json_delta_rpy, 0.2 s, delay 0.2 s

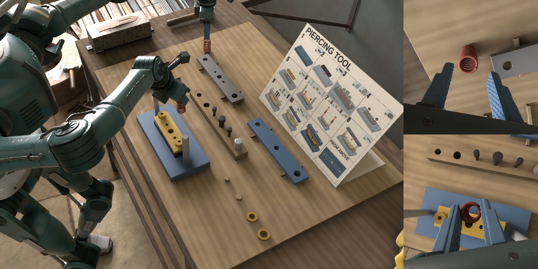R 488 91 210, 29 41 -87, 82 -57 0, 24. L 542 548 107, 0 0 -100, 0 -100 0, 44. Base. Camera 605 -768 1065, -4 65 -76, 100 6 -1

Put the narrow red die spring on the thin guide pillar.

{"right": {"position": {"x": -29.3, "y": 28.6, "z": 8.3}, "rotation": {"roll": -0.2, "pitch": -0.2, "yaw": 5.6}, "grip": 0.00}}
